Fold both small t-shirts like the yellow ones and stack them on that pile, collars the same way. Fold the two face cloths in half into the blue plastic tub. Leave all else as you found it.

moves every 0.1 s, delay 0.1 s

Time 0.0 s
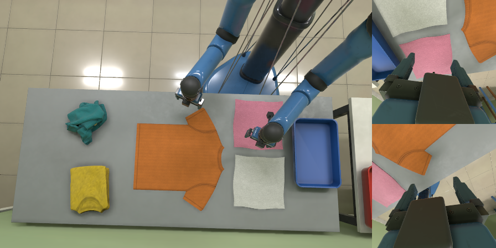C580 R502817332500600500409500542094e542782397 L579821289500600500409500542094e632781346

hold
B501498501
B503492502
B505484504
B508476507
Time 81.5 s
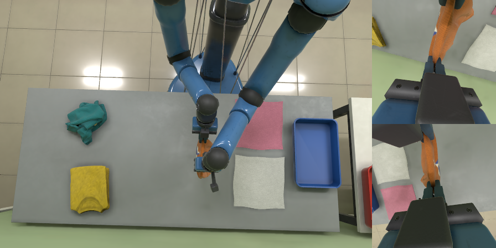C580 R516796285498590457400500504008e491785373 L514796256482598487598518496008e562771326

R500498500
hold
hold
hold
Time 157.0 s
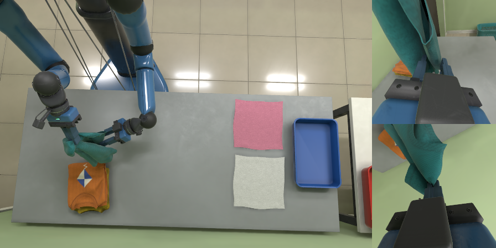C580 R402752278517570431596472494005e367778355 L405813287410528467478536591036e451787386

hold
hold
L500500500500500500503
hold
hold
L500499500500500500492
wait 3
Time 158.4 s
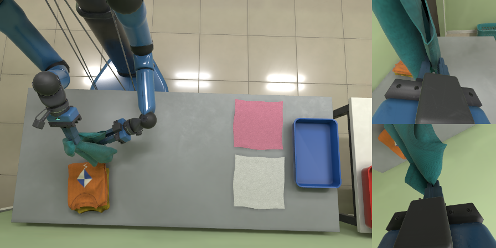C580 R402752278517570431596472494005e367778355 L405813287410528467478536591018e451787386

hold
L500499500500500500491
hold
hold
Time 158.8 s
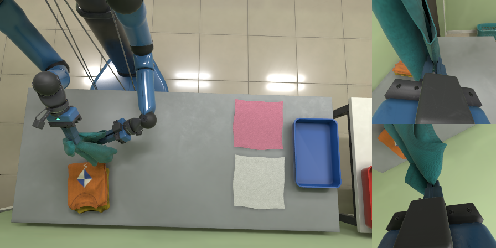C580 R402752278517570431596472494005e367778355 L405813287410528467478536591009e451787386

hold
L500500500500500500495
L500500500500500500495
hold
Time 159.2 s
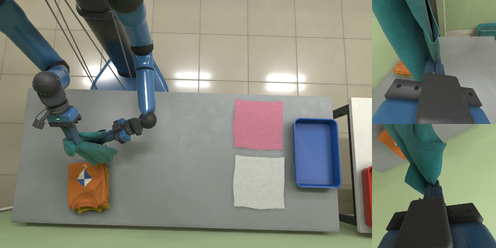C580 R402752278517570431596472494005e367778355 L405813287410528467478536591006e451787386

hold
hold
hold
hold
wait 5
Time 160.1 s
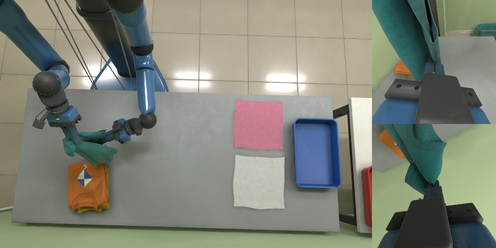C580 R402752278517570431596472494005e367778355 L405813287410528467478536591006e451787386

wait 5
B500502500
B500507500
B500514500
B500522500
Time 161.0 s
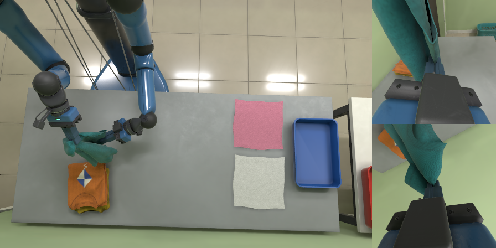C580 R402752278517570431596471494005e368778355 L406813287410528467478536591006e452787386

B500530500
B501536500
B501541500
B500546500
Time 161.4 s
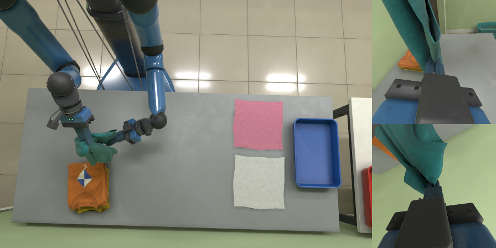C580 R415752278517570431596472494005e381778354 L419813287410528467478536591006e465787385

B500550500
B501553500
B501555500
B500556500
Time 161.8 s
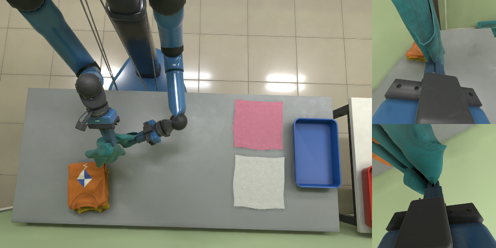C580 R437752277517570431596472494005e403778353 L441813286410528467478536591006e487787384

B500555501
B501554501
B501552500
B501549500
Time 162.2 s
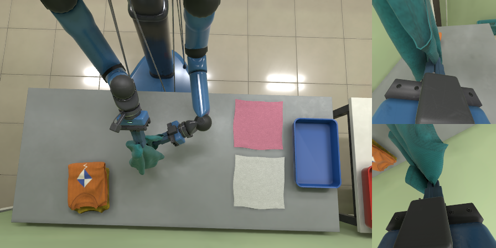C580 R463752276517570431596472494005e427778352 L466813285410528467478536591006e512787383

B500544500
B500539500
B500533500
B501526500
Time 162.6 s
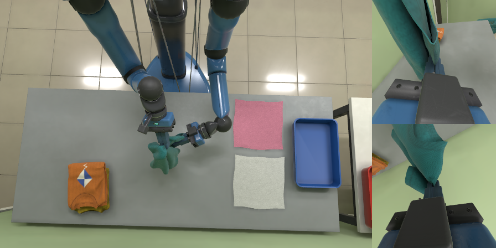C580 R483752275516570431596472494005e447778351 L486813284410528467478536591006e532787383

B500518500
B500511500
hold
hold
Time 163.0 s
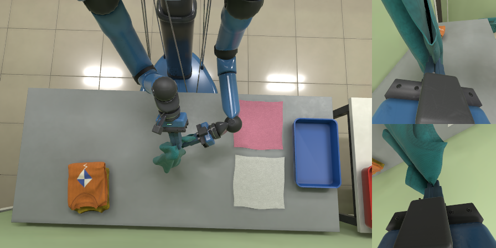C580 R492752274516570431596472494005e456778351 L495813283410528467478536591006e541787382

hold
hold
hold
hold
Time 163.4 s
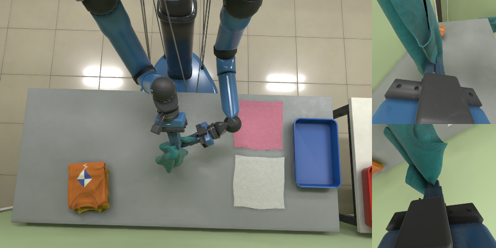C580 R490752274517570431596472494005e456778351 L494813284410528467478536591006e540787382

hold
hold
hold
hold
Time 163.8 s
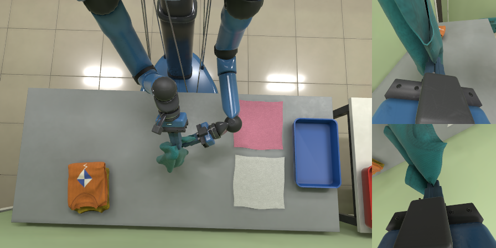C580 R491752274517570431596472494005e456778351 L495813284410529467478536591006e540787382

hold
hold
hold
hold
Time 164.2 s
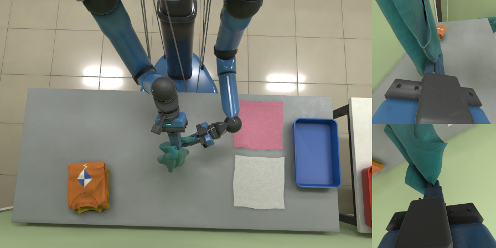C580 R491752274517570431596472494005e456778351 L495813283410528467478536591006e540787382

R498500500500501499500 L502499500500500499500
R496500500500503497500 L505497499500500498500
R495499500501504496500 L507496498500500498500
R494499499501505496500 L507496498500499498500
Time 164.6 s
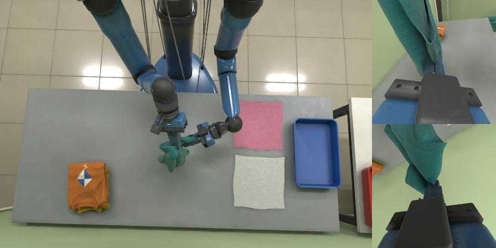C580 R490752274517570430595469492005e456778351 L496812283410529467478536591006e540787382

R493500499501505496500 L508496497499499498500
R493500499501505495500 L509495497499499497500
R492500499501506494500 L509493497499499496500
R491500499501507494500 L509492497500499496500
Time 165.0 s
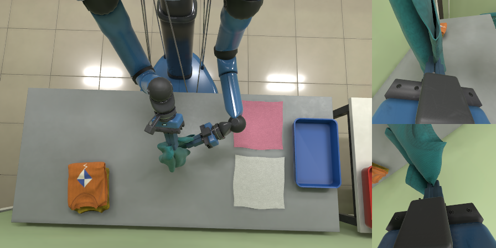C580 R487752274517570430592463485005e454778351 L500810282412532465478538590006e540787382

R490500499502507493500 L509491495500498496500
R489500498502508493500 L509490494499498495500
R488500497502508492500 L508488494498500494500
R488500497502508492500 L508488495499498494500
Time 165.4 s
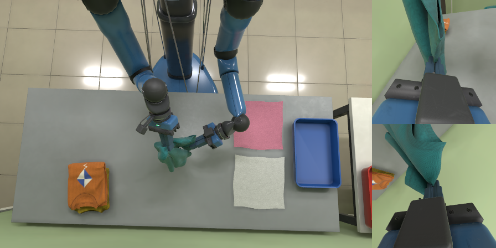C580 R482752273516570430584453472005e452779350 L504806280416539463480540589006e541787380

R486500497502509491500 L507486494499497493500
R485500498502510491500 L506486497499500491500
R484500497502510491500 L507482493499498492500
R483501496503509491500 L507481492498496491500
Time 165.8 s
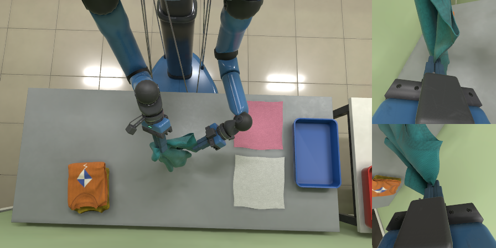C580 R477752272516570430574445461005e449779350 L507800277421546459480544588006e541787379

R482501495503509490500 L506478491497496490500
R482501495503510490500 L505476490497496490500
R482501495504510491500 L504476490498496490500
R483501496504510491500 L504476491498496490500
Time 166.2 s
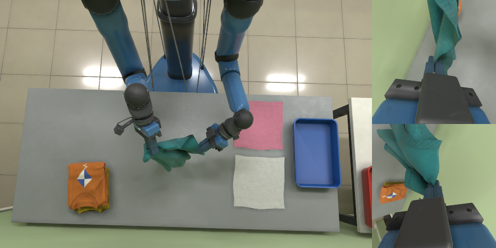C580 R469753269516571431558437449005e445779349 L510791273431555453482550585006e541787375

R484501495503510491500 L503476491498496490500
R486501495503510491500 L502477491498496490500
R487501495503510491500 L501478491498497491500
R488501495503510491500 L500478491498496491500
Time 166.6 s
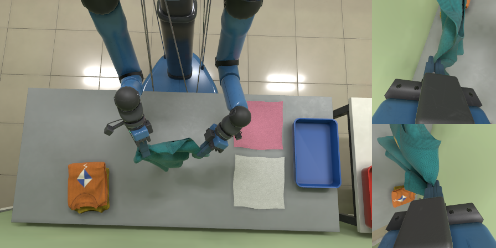C580 R462754267516572433540433438005e442779348 L511780269444564448485555583006e541786367

R490501495503509491500 L499479492499496491500
R490501496503509492500 L499480492499497492500
R491500496503508493500 L500480492498497492500
R492500496502508493500 L499481492498497492500
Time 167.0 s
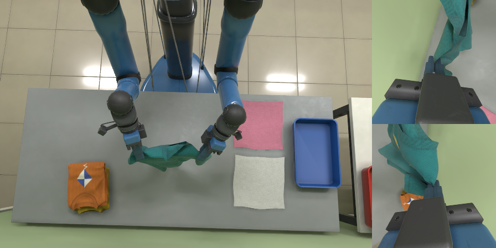C580 R457754265516573434522432430005e440779346 L511771265456570444488558581006e540784358

R493501496502508493500 L499482493499498492500
R493501496502507493500 L499483493499498493500
R494500496502507494500 L499485494498497494500
R495500497502506495500 L499486494499497494500
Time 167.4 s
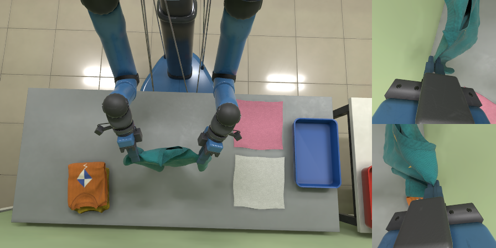C580 R454755263517574434506433426005e438778345 L511763262466573440492561579006e537781349

R496500497502506495500 L500486494499498494500
R496500497502505495500 L499488495499498495500
R497500498502504496500 L499491497500501494500
R498500499501504497500 L499491497499499496500
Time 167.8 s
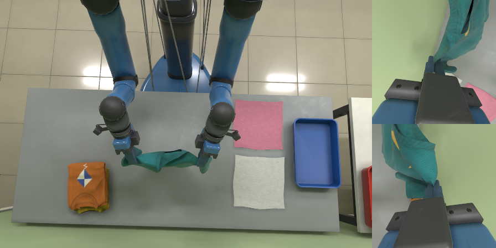C580 R452755262517574435494435424005e437778344 L511757260475574437494563577006e534779342

R499500499 L500495499501500498500
hold
hold
hold
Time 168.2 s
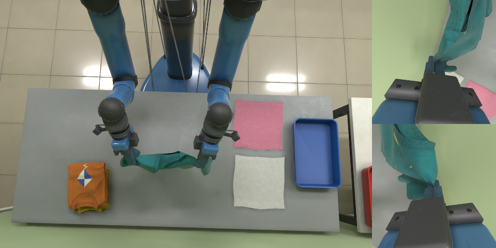C580 R452755261516575435490436424005e437778343 L510755259478575437496564577006e532777340

hold
hold
hold
L501500501
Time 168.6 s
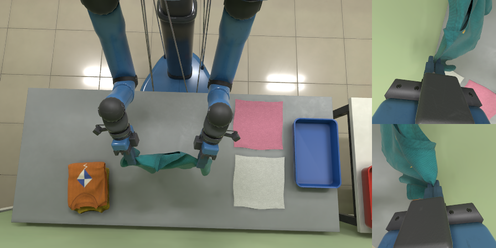C580 R452755261516574435490436424005e437778343 L511755258478575437496564577005e532777339

hold
R500499501
hold
hold
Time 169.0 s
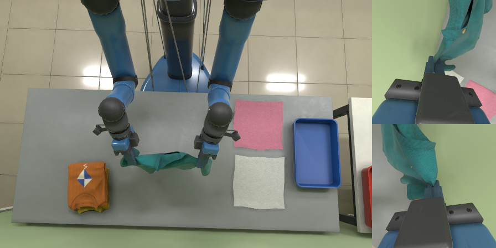C580 R452755261516574435490436424005e437778343 L511755259478575437496564577006e532777340

hold
hold
hold
L500500501
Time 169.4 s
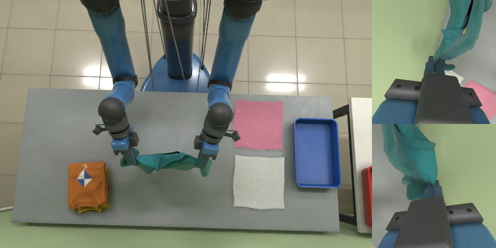C580 R451755261516574435490436424005e437778343 L511755259478575437496564577006e532777340

hold
hold
hold
hold
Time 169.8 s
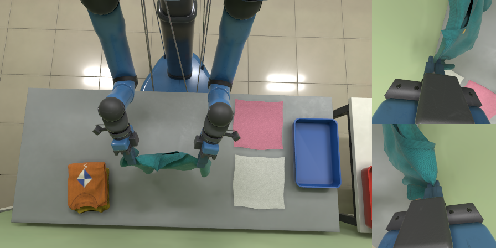C580 R452755261516574435490436424005e437778343 L511755259478575437496563577006e532777340

hold
hold
L500499500498498501500
hold
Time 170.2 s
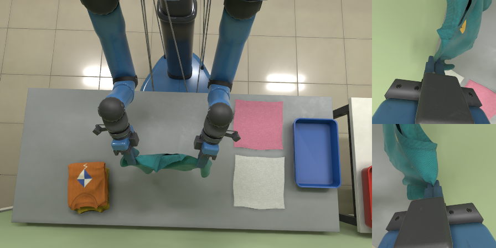C580 R452755261516574435490436424005e437778343 L511755259478575437496563577006e532777340

hold
L500499500
hold
hold
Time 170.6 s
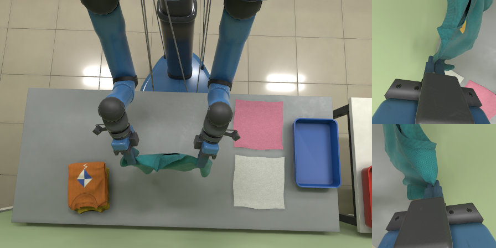C580 R452755261516574435490436424005e437778343 L511755259478574437495564577006e532777340

hold
L500499500501501499500
hold
L500500501
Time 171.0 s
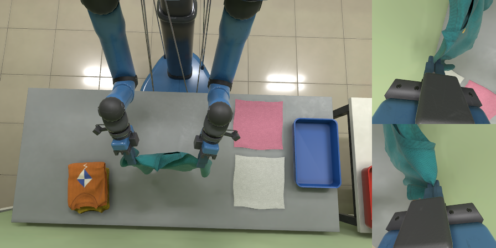C580 R452755261516574435490436424005e437778343 L511755259478574437496564577006e532777340

hold
hold
hold
hold
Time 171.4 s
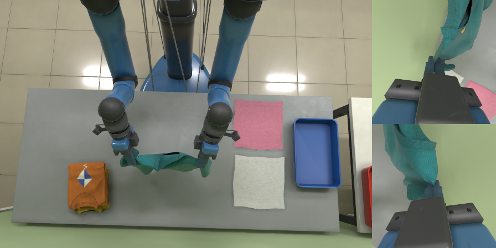C580 R452755261516574435490436424005e437778343 L511755259478575437496564577006e532777340

hold
hold
hold
hold
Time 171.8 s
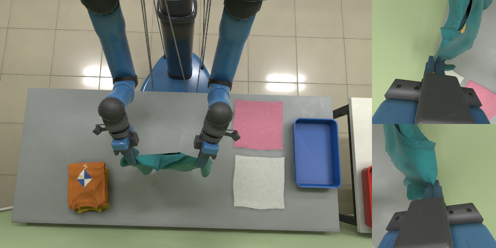C580 R452755261516574435490436424005e437778343 L511755258479572434492566575006e532778341

L500499500502503498500
hold
hold
L500500501500499501500
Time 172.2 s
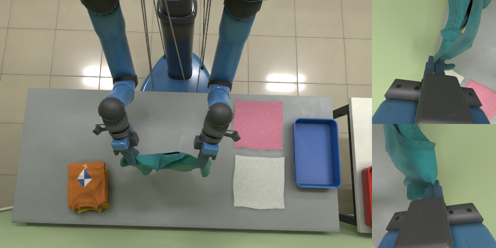C580 R452755261516574435490436424005e437778343 L511755259478575438497563577006e532777339

hold
hold
hold
L500500500499500500500
